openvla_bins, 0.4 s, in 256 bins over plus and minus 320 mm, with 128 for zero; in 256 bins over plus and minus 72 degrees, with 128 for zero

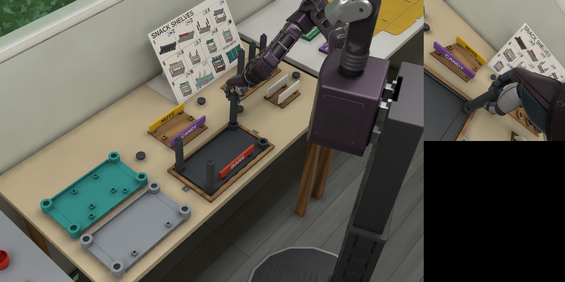R 79 -149 1904, -1 71 71, -74 -48 47, 21, tips 12 21 104, 20 55 106, 6 55 105, -8 36 47, -18 35 43. Base. Camera 1405, 1 -70 -71

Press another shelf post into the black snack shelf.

128 131 131 128 128 128 21 128 128 128 128 128 128 128 128 128 128 128 128 128 128 128 128 128 128
